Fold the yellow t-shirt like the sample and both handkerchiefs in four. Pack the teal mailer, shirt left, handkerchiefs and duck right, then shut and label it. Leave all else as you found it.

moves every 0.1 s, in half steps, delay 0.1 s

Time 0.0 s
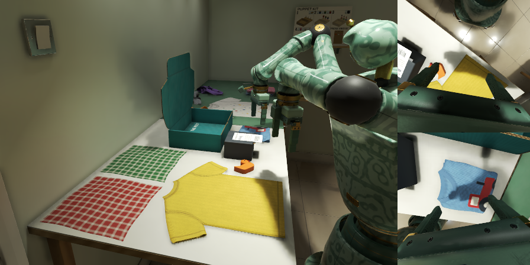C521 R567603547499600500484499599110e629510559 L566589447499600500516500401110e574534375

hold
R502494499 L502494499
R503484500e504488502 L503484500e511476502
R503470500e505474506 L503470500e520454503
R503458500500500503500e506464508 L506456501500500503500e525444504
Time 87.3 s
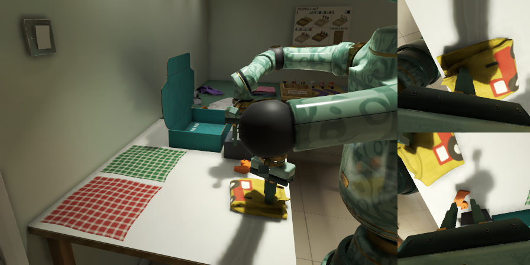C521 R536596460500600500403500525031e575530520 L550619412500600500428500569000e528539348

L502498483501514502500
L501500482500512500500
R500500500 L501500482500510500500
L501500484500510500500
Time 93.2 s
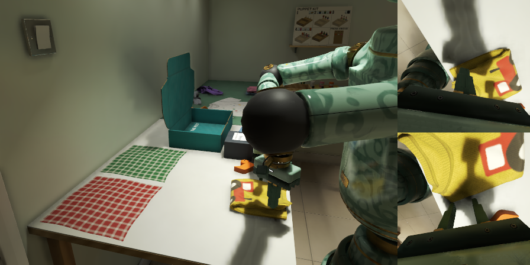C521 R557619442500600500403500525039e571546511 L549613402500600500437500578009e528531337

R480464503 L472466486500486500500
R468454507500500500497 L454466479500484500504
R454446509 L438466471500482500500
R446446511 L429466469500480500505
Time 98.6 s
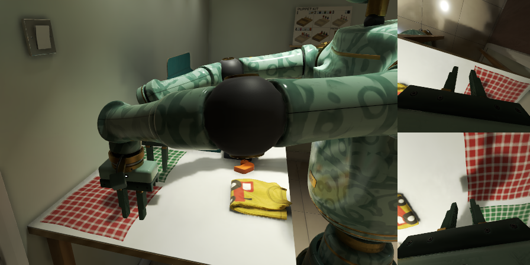C521 R470600425500600500401500516030e525536472 L464600372500600500401500517027e514525323

R494496512500504500497 L484496515500504500500
R487494522500506500500 L469496526500506500500
R482494529500508500500 L460498533500506500500
R480494530500510500500 L453498538498508501500
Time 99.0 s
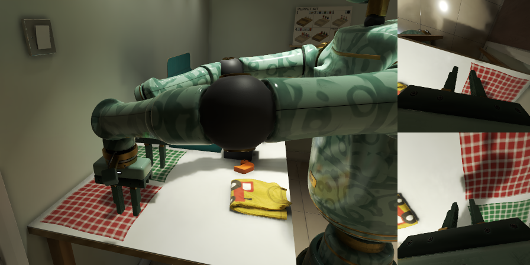C521 R468599429500600500402500520027e526536472 L458599377501600500402501521027e512527332

R482494529500510500500 L455496536500508503500
R485494524 L464496529500506503500
R491496514500504500500 L476496521501504502500
R496498505 L487498510
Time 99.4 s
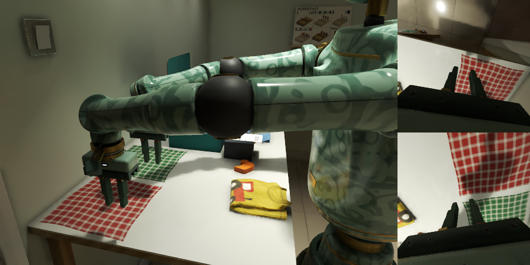C521 R464599434501600500403501525027e525536472 L451599383501600500403500525027e511529346

R500498503
hold
L500498500
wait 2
R502500499 L502500499
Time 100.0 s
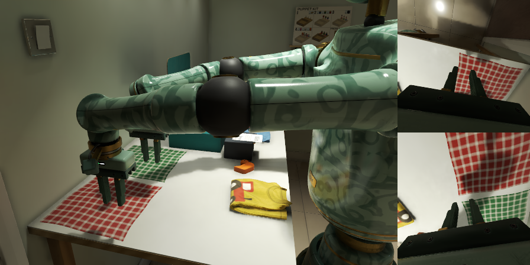C521 R464599435501600500403501526027e525536472 L450599383500600500403500525027e511530347

R502510499e498522504 L502510499e496510498
R500528497e496550508 L500528500499502498500e492524493
R500548500e492574513 L500546500e486540485
R498556501e491578514 L498554501e486546481
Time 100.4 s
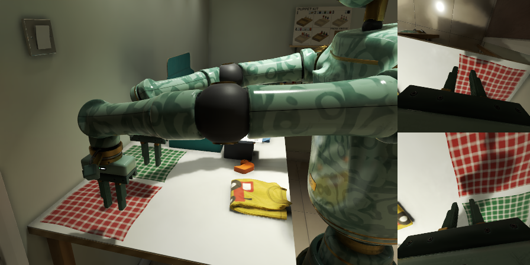C521 R464606435501600500403501526027e525545474 L450606383501600500404501526027e510535346

R500556500e492574513 L500554500e486548481
R503546498e491564512 L503546500e486542481
R502538499e490556513 L503536500e486536478
R501536502e489554516 L502534499e485534476
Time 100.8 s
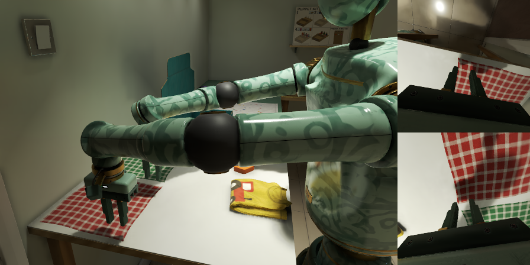C521 R464616435500600500403500526027e523559477 L450616383500600500403501526027e507544342

R502528499e486550518 L502528499e485532476
R502514499e489534516 Le489522478
R502500499 L501500502501500502500
L503494500
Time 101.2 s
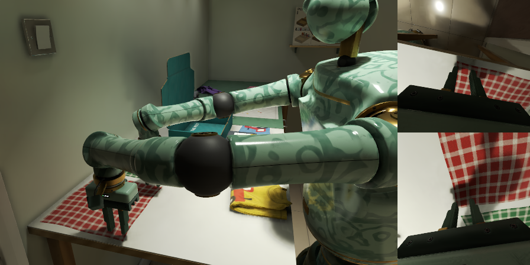C521 R464618434500600500403500526027e521566480 L449618383500600500403500526027e504548337

R504498499
R503502500500500500500
hold
R500508500 L500508500
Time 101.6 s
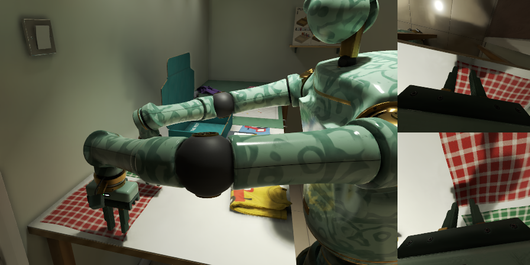C521 R464619434500600500403500526027e521566480 L450619383500600500403500526027e504548337

R500514500 L500518500
R498518501 L498528501
R498514501 L497530502
L498524501
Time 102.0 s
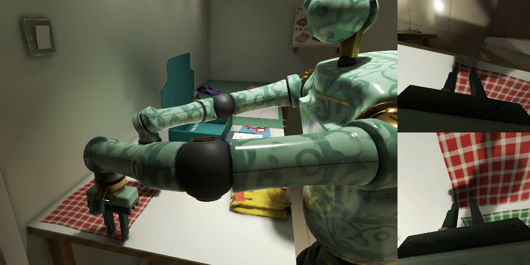C521 R464622435500600500403500526027e521568479 L449623383500600500403500526027e504551339

R500502500 L502520499500500500497
R497504500 L502516499499500498500
R497506500 L502512499
R498504501 L502510499
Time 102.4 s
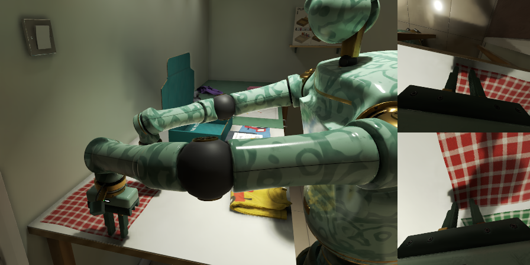C521 R464623435500600500403500526027e521568479 L449623384499600500403499526024e504551339

R500504500
L502508499
R500502500500500500496 L502508499502500499497
R498504501
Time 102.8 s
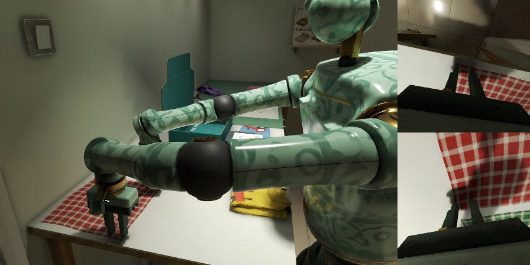C521 R464623435500600500403500526023e521568479 L449623384499600500403499526022e504551339

R496504501500500500495 L500506500499500498492
R496504501 L498508501
R496506501500500500496 L496508501
R496506501 L496508501500500500497
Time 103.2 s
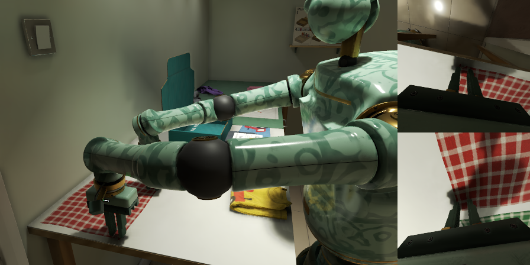C521 R463623435500600500403500526015e521568478 L449623384500600500403500526016e504551340

R494506502500500500496 L496508501500500500493
R494506502 L496508501
R495506504501500502496 L494508499
R495506504 L494508499500500500497
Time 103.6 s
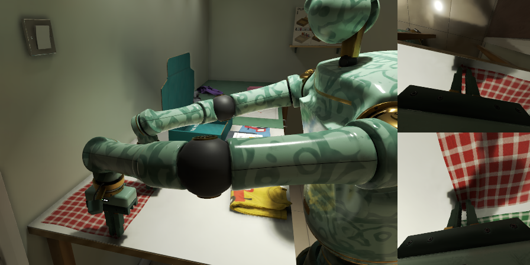C521 R462623435500600499403500526009e521568478 L448623384500600500403500526009e504552342

R495506504502500499497 L494508499
R495508504
R495506504 L496508498
L496508498
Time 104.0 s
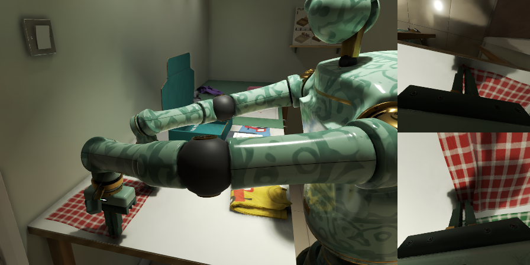C521 R462623435500600500403500526007e521568476 L447623384500600500403500526006e504552342

L496508498500500500490
R498508504
hold
hold
R500506503
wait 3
R502500503 L502502496
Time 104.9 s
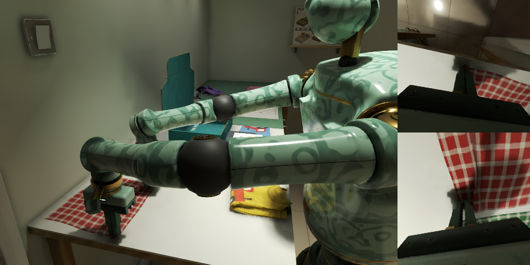C521 R462623435500600500403500526007e521568476 L447623384500600500403500526001e504552343

R507492502 L506494495
R511484502 L511486494
R514478499501500502500 L515478494
R513480500501500502495 L512480493
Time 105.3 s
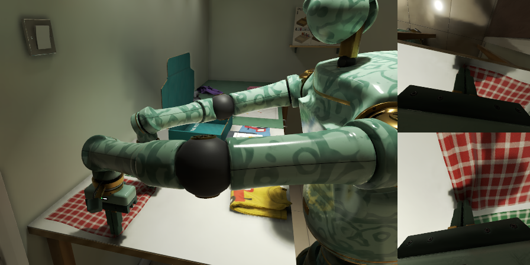C521 R464620435499600500403499526002e521567479 L449620384500600500403500526001e504550339

R508484501 L509484496
R506492501502500499500
hold
hold
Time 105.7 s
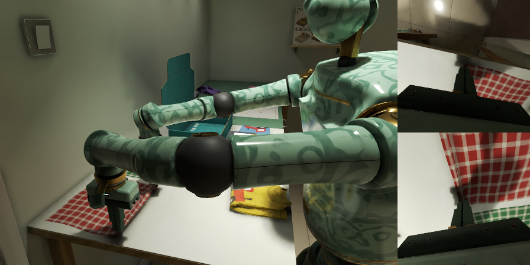C521 R464618435500600500403500526002e521566480 L450618383500600500403500526001e504548337

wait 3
R504500499 L505498496
R509500498 L509498496
R518498497 L518498494
R525498494 L524498492
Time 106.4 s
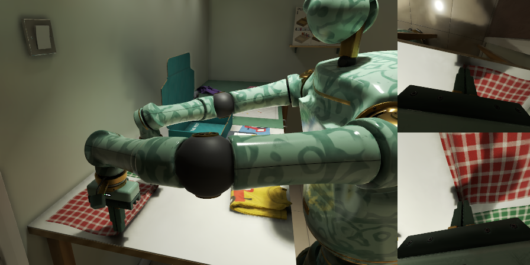C521 R465618434500600501403499526002e521566481 L451618383500600500403500526001e504548335

R534498492 L533496490
R542498489 L542494489
R548496487 L548492487
R550492487 L549492486499500498500
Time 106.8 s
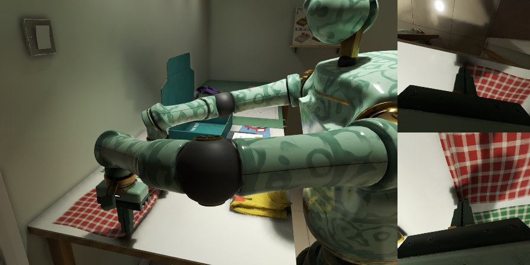C521 R473618432499600501403499526002e522567486 L458618381500600500403499526001e506546327

R549490488499500498500 L549490486
R548490487 L550488487
R548490487 L550486487
R548488487 L548486487
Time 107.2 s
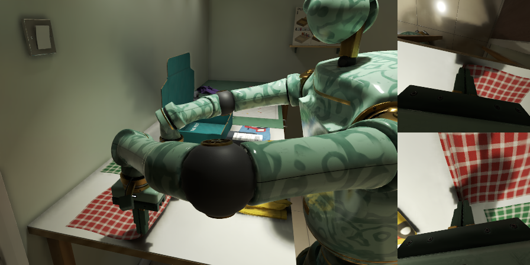C521 R482616429499600500403499526002e523566490 L468616379500600500403500526001e509544319

R546486488 L546486488
R544486489 L546486488
R543484490 L546482488
R543480490 L543478488
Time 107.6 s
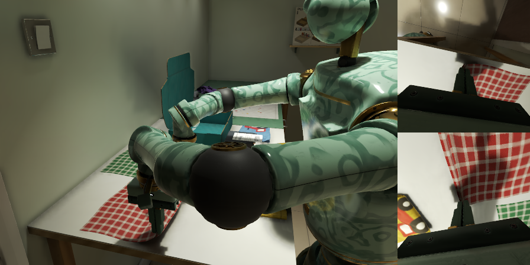C521 R492613427499600500403499526002e523563492 L478613376500600500403500526001e511542313

R543476490500500497500 L542476489
R543472490 L542472489
R540470490 L542468489
R540468490e497478500 L540466490
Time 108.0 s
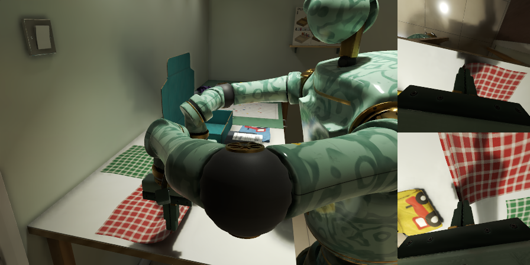C521 R501608424500600500403500526002e523558493 L486608374500600500403500526001e515539307

R536468491 L536468491
R532468493 L533468490
R526472495 L527474492
R521478494 L521478494
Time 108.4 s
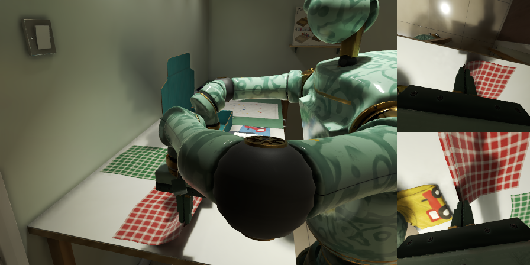C521 R508601423500600500403500526002e522553493 L494601372500600500403500526001e517536304

R515486496 L514484495
R509490498 L508490497
L504496499
hold
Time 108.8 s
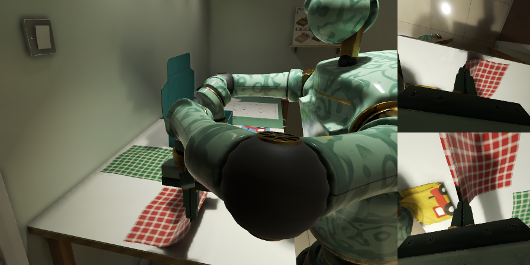C521 R510598422500600500403500526002e522551493 L496599371500600500403500526001e518535303

hold
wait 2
R507500500 L506498498498500501500
R513500498 L512498496
R521498494 L521498494
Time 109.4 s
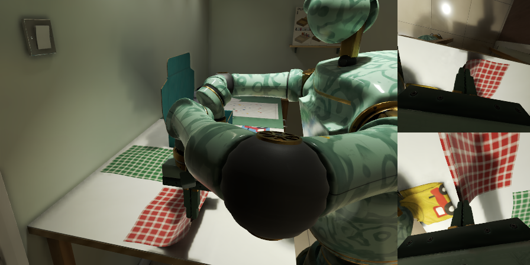C521 R511599422500600500403500526002e522551493 L497599371500600500403500526001e518535302

R525498494 L527498492
R528500494 L531498492
R528500494 L530500493
R524500495 L522500493
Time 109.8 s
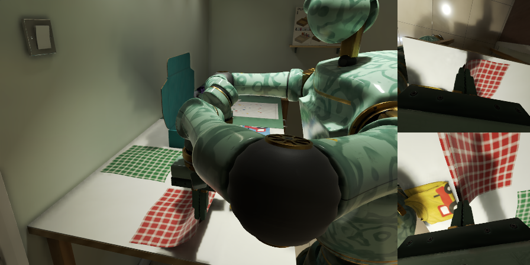C521 R516599420500600500403500526002e522550492 L502598370500600500403500526001e520535300

R516500495 L516500495
hold
R503498500
L502498499
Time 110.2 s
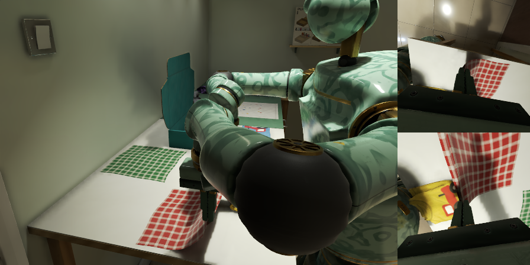C521 R519599419500600500403500526002e521549492 L505599369500600500403500526001e521535299

hold
hold
hold
R498500501 L497500502499500498500e496492508
R494500502500500497500 L494500502
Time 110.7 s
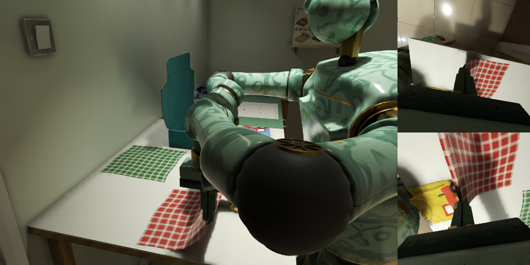C521 R518599419500600500403500526002e521549492 L505599369500600500403501526001e521535299

R486500505499500496500 L485500504499500496500
R480500507498500494500e503516508 L479500506497500492500
R472502509497502490500 L470500507496500488500
R466504511496502485500 L464502509496502488500
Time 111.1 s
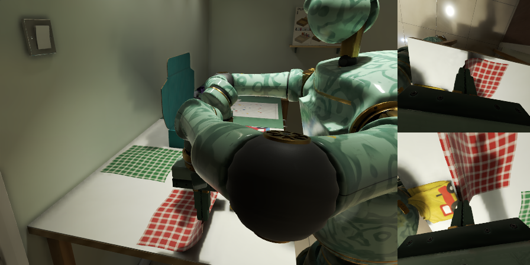C521 R513599421507600498404507526002e522552493 L499599371507600498404508526001e518534303

R460504510496500485500 L462506509496502485500
R458506511496500485500 L460508510495500484500
R458510511495500484500 L458510511495500484500
R460512513495500484500 L458512511495500484500
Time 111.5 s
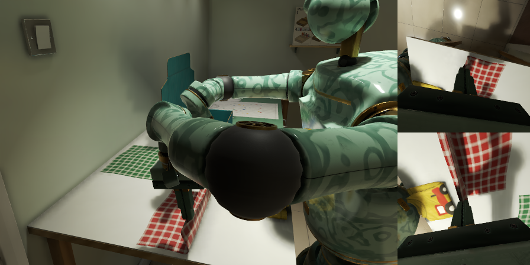C521 R505600423518598495405518526002e522554493 L492600373518598495405519526001e513535311

R461516512495500484500 L461516512495500484500
R462520509495500484500 L463520510495500484500
R464524509495500484500 L464524509495500484500
R464526509497500482500 L463526508495500484500
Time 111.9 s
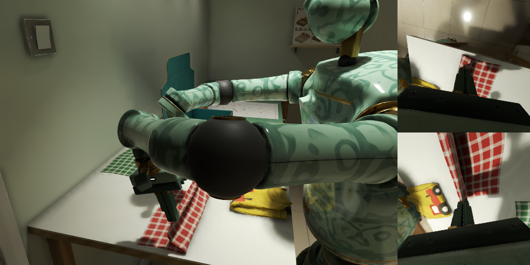C521 R497605425530595492408531524002e522558490 L484605375531595491409532525001e508537322

R464526509498500484500 L464528509495500484500
R466528508496502485500 L466530508495500484500
R469532508495502486500 L469534508496500485500
R469534508496500485500 L470536507495500486500
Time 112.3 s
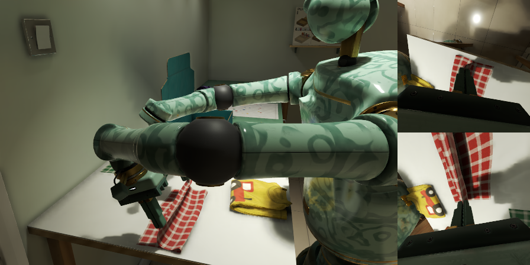C521 R490611427542590488413543524002e520561483 L476611377543590489413544524001e505542336

R472532506498500487500 L472536506496500488500
R475532506497500490500 L475534506496500488500
R481528504498500491500 L481528504496500491500
R485522504500500493500 L485522504498500494500
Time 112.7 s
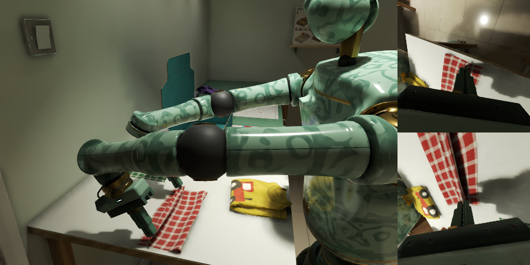C521 R484619429551585486418553522002e519564472 L471619378551585486418553522001e504551352

R491514502 L490516500498500497500
R496508501 L496510501
R500504503500500500500 L498504501499500498500
hold
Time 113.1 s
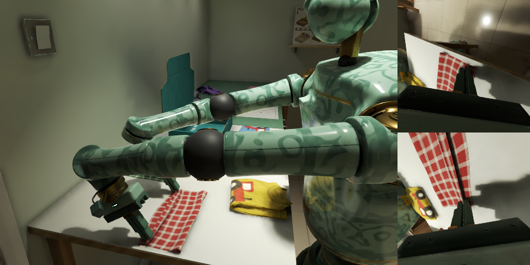C521 R483621429552584486419554522002e519564468 L470620379553584486419555522001e505556360

hold
R500498500
hold
hold
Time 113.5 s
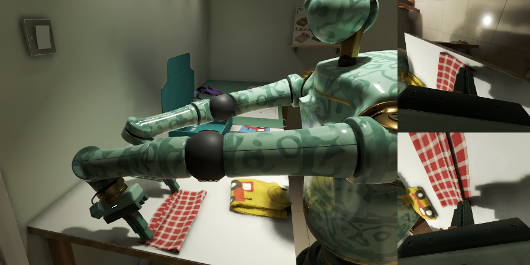C521 R483621429552584486419554522002e519564468 L470621378553584486419555522001e506557360

R500496500499498498515 L500498500500500503515
R500494500499498498516 L500496500500500503517
R497494500501498504500 L497500500500500507500
R491496502504500512500 L492498503502500513500
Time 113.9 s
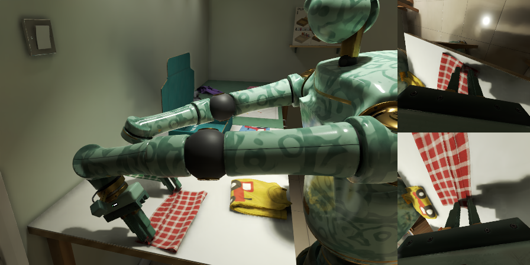C521 R483620429552585486418553521018e519564468 L469620378551585486418553522018e505554357

R484496505506500521500 L485496504506500521500
R478494507506500528500 L478494507509500528500
R472488506508500531500 L472488509510500533500
R469482508510500533503 L467480510510500533500
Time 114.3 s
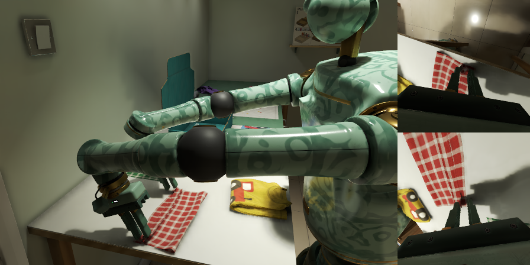C521 R477618431532594492409533524018e519563475 L464619380531594491409533525018e504548346

R470472507508500534500 L469472508510500533500
R478464507508498534504 L476462508511500534506
R491452502507498532500 L491450504510500533500
R502448499507500530500 L501446502508500531500
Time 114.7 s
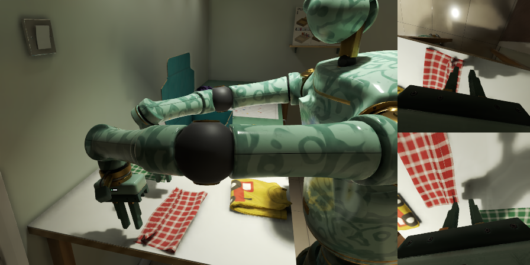C521 R473610432508600498404509525024e520559483 L459610381508600497404508526024e505541334

R504466499506500518500 L504464499506500518500
R503488500502500506500 L503486500502500506500
hold
L500500500500500500500
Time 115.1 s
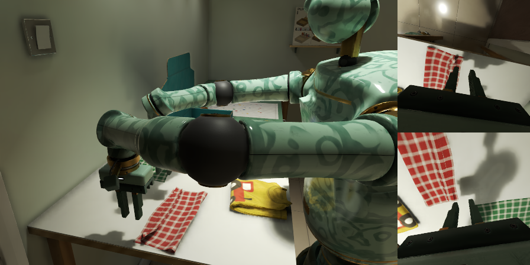C521 R473607432503600499403503525024e520557486 L460607381502600499404502526024e506538329

hold
hold
hold
hold
hold
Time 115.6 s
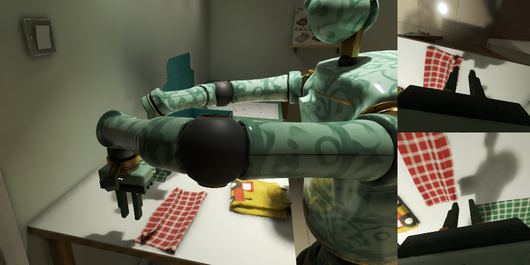C521 R473607432503600499403503525024e520557486 L460607381502600499404502526024e506538329

hold
hold
L502500499
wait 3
R506498495500500500497 L507500500500500500497
R513500490501500502493 L516500501501500502500
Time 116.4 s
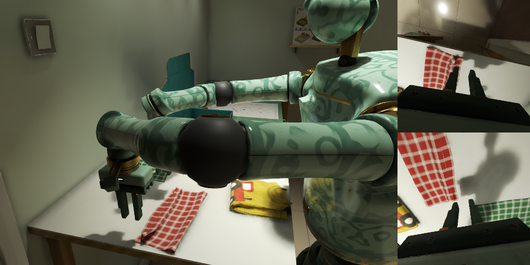C521 R473607431503600499403503525023e520557485 L460607381502600499404502526021e506539328

R524504482501500504500 L529502506502500503496
R532508476502500506495 L540506507501500504490
R538514471502500506500e503516500 L545512506502498506500
R538518471500500507497 L545518506502500506500
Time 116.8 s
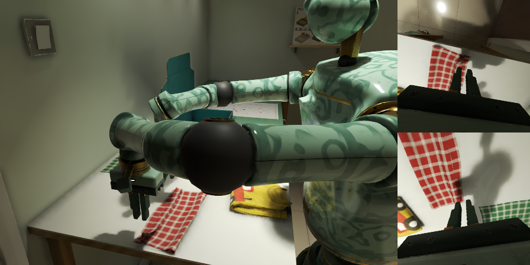C521 R479609427499600501403499525012e521558486 L467609382499600500403499526011e508539323

R537524472 L544524505501500504500
R535528476501502504500 L541528504502500503500
R528536481 L531534502
R524540485 L526538501500500500503
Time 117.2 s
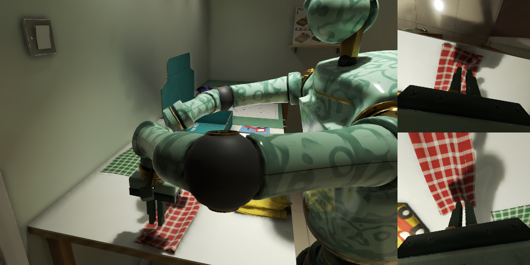C521 R486615421496600501404495526008e521562486 L475615383496600502403496526011e509542319

R518534491 L517532500
R512522496 L513522500500500500495
R506510498
L502502499
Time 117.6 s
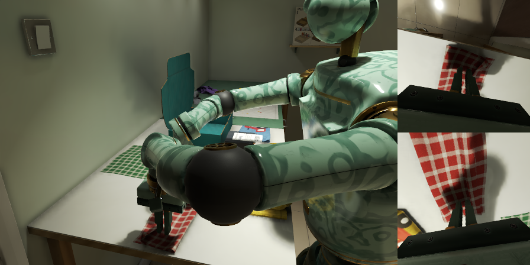C521 R489621420496600501404496526008e522566485 L478621383496600501403496526009e509545319

Le500492503
hold
hold
hold
